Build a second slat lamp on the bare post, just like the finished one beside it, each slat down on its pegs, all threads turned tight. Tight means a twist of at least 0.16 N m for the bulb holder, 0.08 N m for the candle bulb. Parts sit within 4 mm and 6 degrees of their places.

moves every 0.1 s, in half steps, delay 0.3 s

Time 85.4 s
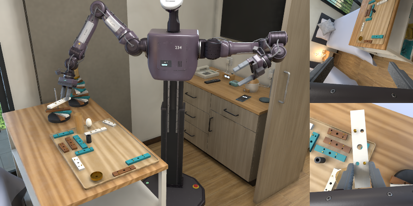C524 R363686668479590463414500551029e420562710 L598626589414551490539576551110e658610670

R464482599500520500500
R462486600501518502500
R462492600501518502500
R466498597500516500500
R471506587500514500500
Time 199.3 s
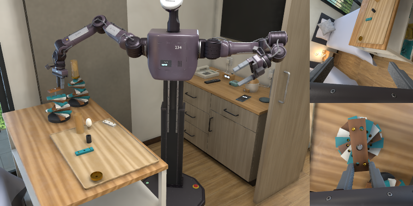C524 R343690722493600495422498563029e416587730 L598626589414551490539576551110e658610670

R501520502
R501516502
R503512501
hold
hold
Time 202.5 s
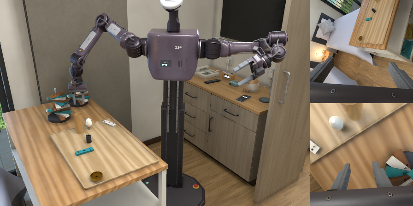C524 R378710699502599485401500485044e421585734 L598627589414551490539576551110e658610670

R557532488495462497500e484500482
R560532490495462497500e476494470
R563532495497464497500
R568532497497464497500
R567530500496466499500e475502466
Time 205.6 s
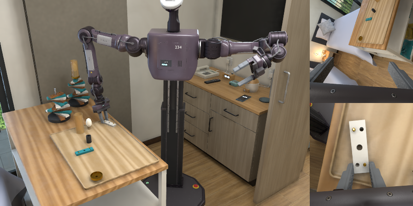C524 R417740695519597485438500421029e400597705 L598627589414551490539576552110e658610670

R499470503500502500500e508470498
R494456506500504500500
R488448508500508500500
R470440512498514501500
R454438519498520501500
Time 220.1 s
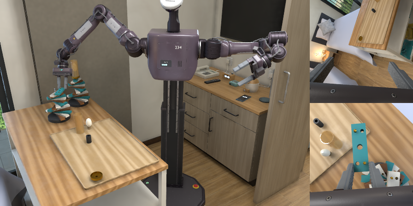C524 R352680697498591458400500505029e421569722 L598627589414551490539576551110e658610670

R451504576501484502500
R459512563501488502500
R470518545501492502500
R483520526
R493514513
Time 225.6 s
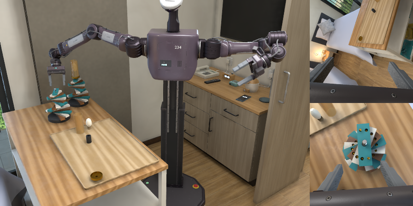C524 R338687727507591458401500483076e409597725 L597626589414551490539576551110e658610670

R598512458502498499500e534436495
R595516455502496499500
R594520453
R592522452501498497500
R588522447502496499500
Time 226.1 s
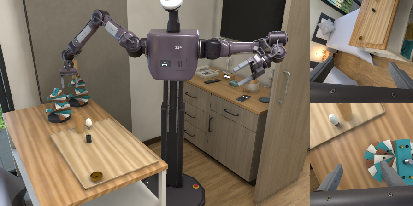C524 R362689718507592461402499481076e418576725 L598627589414551490539576551110e658610670

R587522445502496499500
R584522442502496499500e496476461
R579522439502496499500e483480447
R578524435502498499500e484488457
R573526433502498499500
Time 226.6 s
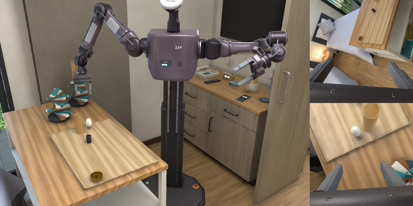C524 R387695703508592463402500478076e423565719 L598626589414551490539576551110e658610670

R569526428502496499500
R564524425503496501500
R559524422503496501500
R554524418
R548524413502498499500
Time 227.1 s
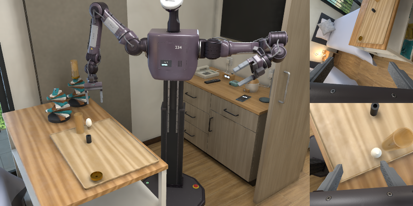C524 R407702683509593465403500475076e419563709 L598627589414551490539576551110e658610670

R544524413503496501500
R539524410503496501500
R534524409503496501500e458566488
R529524407503496501500
R526522404
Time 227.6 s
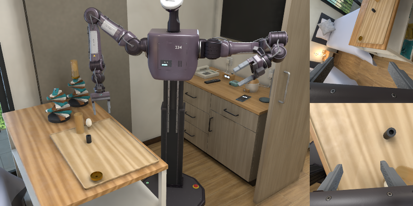C524 R422709659509594468404500472076e411571706 L598627589414551490539576551110e658610670

R522520403502498499500
R520520404503496501500
R517520402503496501500
R513520402503496501500
R509520403503496501500
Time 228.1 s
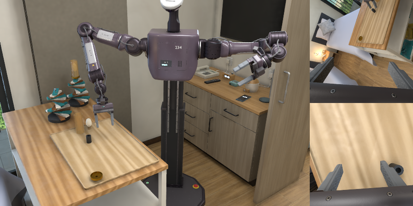C524 R429716632510595471405500469076e400592699 L598627589414551490539576551110e658610671

R508518401503498501500
R507516401503498501500
R505514402503496501500
R502514401
R500514399503498501500
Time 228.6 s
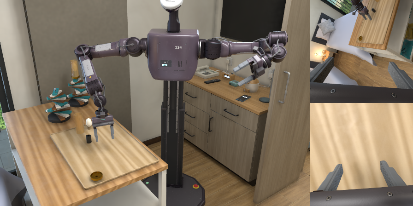C524 R432722603510596474406500466076e396621685 L598627589414551490539576551110e658610671

R498512400503498501500e541544410
R498512400501496502500
R494512401
R491512406501498502500
R491512419
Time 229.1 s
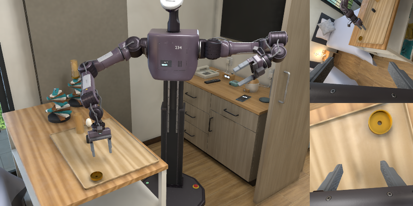C524 R432726574510597476407501463076e405640663 L598627589414551490539576551110e658610671

R492514433501500502500
R492516456
R495514477
R494508494
hold
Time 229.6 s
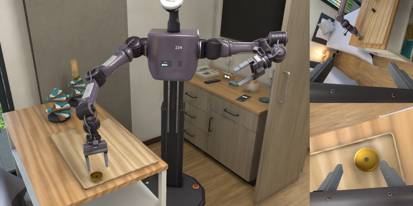C524 R431730551510597478408500461076e420643640 L598627589414551490539576552110e658610671

hold
R499500503
hold
R499500503
R495506504
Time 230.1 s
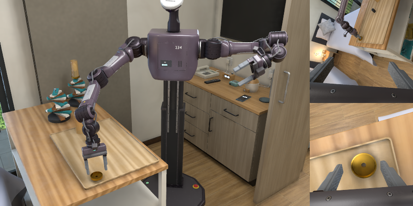C524 R430732549509597478408500461076e423643636 L598626589414550490539576551110e658610671

R492516507
R494524506
R495526506
R499522503
R499516503
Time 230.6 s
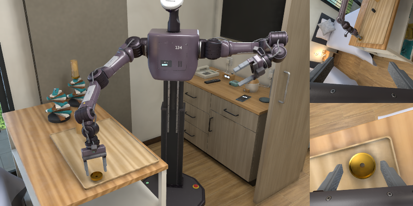C524 R429735549509597478408500462076e424644636 L598627589414550490539576551110e658610671

R499508504
hold
hold
hold
hold
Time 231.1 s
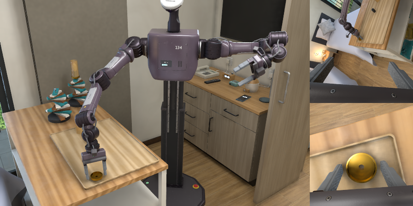C524 R429739549509597478408500461076e426645635 L598627589414550490539576551110e658610671

hold
R499498503
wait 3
R499498504500500500491
hold
hold
R499500503
hold
R499498503500500500491
hold
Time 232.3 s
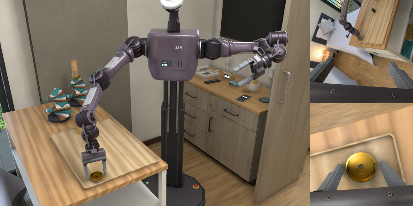C524 R428739550509597478408500462075e426645635 L598627589414550490539576551110e658610671

R501498504498500501491
hold
hold
R499490503
R499476503500500500491
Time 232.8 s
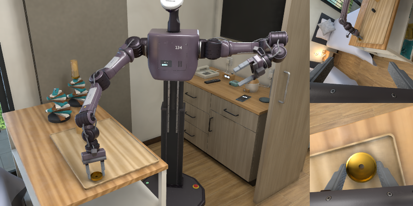C524 R429739550509597477408499462058e426645635 L598627589414550490539576551110e658610671

R494460508
R490450520
R481448540
R467450561
R457452577
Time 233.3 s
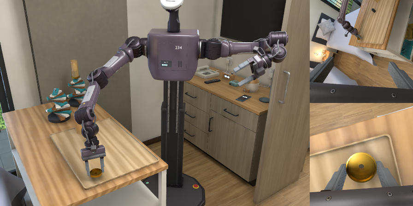C524 R428734550508597477408499462058e423644637 L598627589414550490539576552110e658610671

R453456584
R452462587501500497500
R452464587
R452464587
R452464587
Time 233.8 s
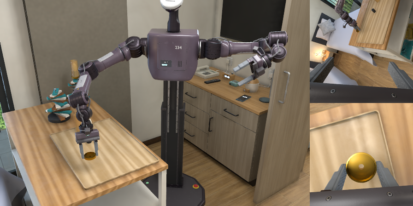C524 R418721569509597477408499462058e407638655 L598626589414550490539576551110e658610671

R452466587
R452468588
R452468588
R451468589
R451468589
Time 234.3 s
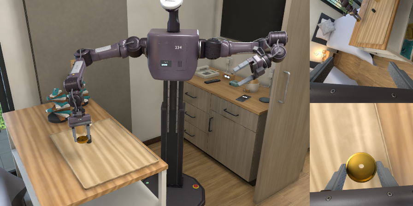C524 R404711593509597477408500462058e397625677 L598627589414550490539576551110e658610671

R452468588
R452468588
R452468588
R450468587e525442547
R452468587e527454546
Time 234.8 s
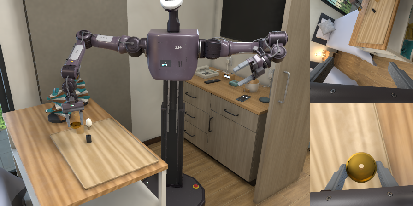C524 R390703617509597478408500462058e397602696 L597626589414551490539576551110e658610671

R451468589e529454539
R451470589e529456533
R451470589e527464527
R452468588e527468525
R452470588e523472520
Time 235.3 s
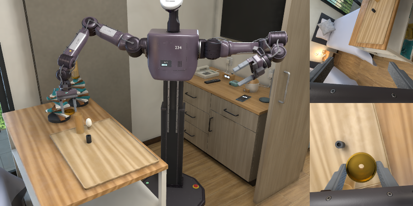C524 R377694641509597477408500462058e405586709 L597626589414551490539576551110e658610671

R451472589e519478515
R451472589
R451472589
R453474590
R453476590
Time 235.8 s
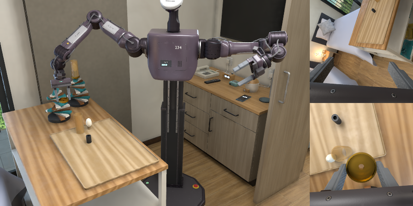C524 R363686666509597477408500462058e412577716 L597627589414551490539576551110e658610670

R451478591
R449480592
R451484591
R452490588
R456500581
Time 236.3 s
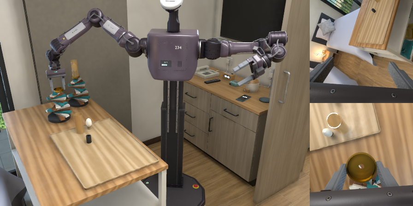C524 R349680691510597477408500462058e414574716 L597626589414551490539576551110e658610670

R463512568501498502500
R474518550
R488522527
R497516509
R501506504
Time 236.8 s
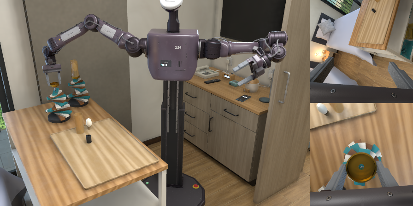C524 R337680712509597477408500461058e409582714 L597626589414551490539576551110e658610670

hold
hold
hold
hold
hold
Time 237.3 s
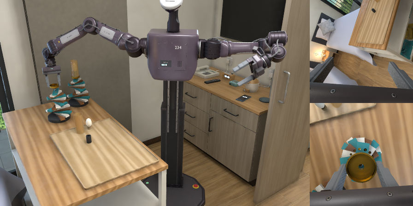C524 R335683714509597478408500461058e407586714 L597626589414551490539576551110e658610670

R505496503
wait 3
R504502501497500499500
R506506500495500497500
R505508503494500500500
R503508503492500502500
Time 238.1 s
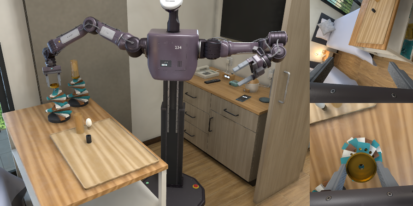C524 R336683714509597478408500461058e407585714 L597626589414551490539576551110e658610670

R503508503492500502500
R504510505495500504500
R503512503
R503512503500500500500
R503510501505500496500
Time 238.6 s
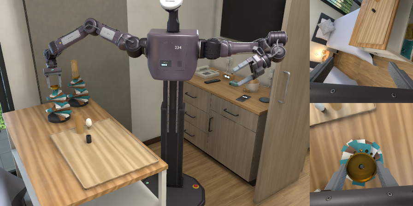C524 R336686714509596472408497461058e407588717 L597626589414551490539576551110e658610670

R503508501509500495500
R503504501508500498500
hold
hold
hold
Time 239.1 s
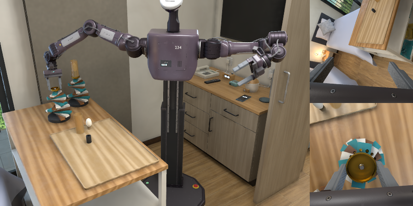C524 R336689714510596474408499461058e406590716 L597626589414551490539576551110e658610670

R503502501499500498516
hold
hold
hold
R501494502
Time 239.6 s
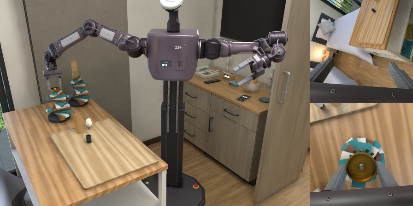C524 R336689714510596476408500461058e406590715 L597626589414551490539576551110e658610670

R501480502
R504466501
R511456494501502502500
R520454483503504501500
R538462461503506501500e530452514
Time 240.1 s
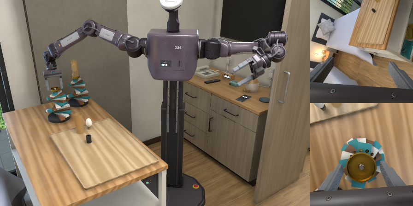C524 R336688714511596475408500461074e406589715 L597626589414551490539576551110e658610670

R554476439503508501500
R563492428504510501500
R568506424507512502500
R568520424507514502500
R566528424504514501500
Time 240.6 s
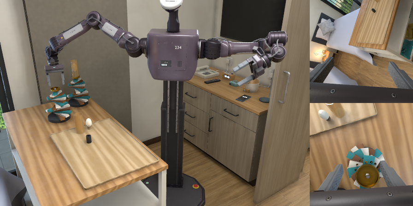C524 R344679705508597477406500465074e413577718 L597626589414551490539576551110e658610670

R563536428504516501500
R561544428507516502500e492518507
R562550430508514499500
R560554431506516500500
R559556433507516502500
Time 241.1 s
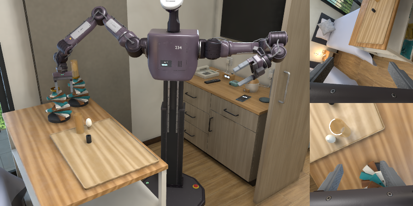C524 R362685684503598483402500479074e418573722 L598627589414551490539576551110e658610670

R559556433506516500500
R557556436508516499500
R557556436508514499500
R559556433506514500500
R559554433506514500500
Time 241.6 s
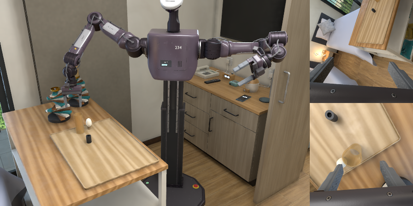C524 R378700664501600490400500494074e411581718 L598627589414551490539576552110e658610670

R559550433506512500500
R557546434504512501500
R551542442504510499500
R541538456504506499500
R527530473
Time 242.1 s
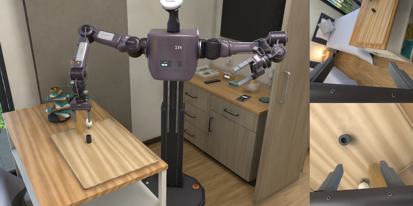C524 R394715645500600497400500507074e399598703 L597627589414551490539576551110e658610670

R515522487
R507512496
hold
hold
hold
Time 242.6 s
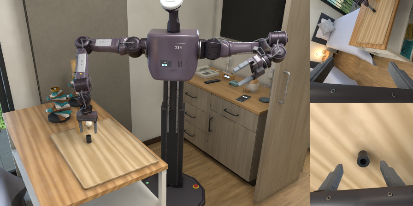C524 R404726633500600500401500512074e396611692 L598627589414551490539576551110e658610671

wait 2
R498500501
R496500501
hold
R501498502
hold
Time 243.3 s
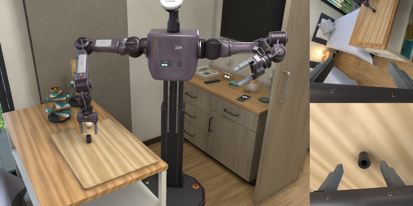C524 R404726633500600500401500512074e396611692 L598627589414551490539576551110e658610671

R501500502500502500472
R497512503
R495526506
R495536506
R497542503
R499536503
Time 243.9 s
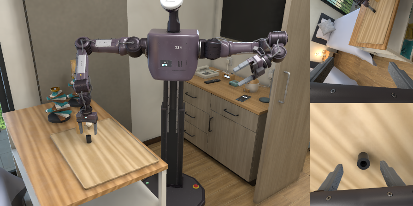C524 R403728633500600500401500513074e396613691 L598627589414551490539576551110e658610671

R501526504
R501512502
hold
hold
hold
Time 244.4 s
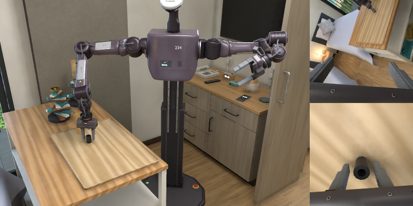C524 R403737634500600500401500513046e396617688 L597627589414551490539576551110e658610671

hold
R499498503500500500491
hold
R501500502
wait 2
R501498502500500500491
hold
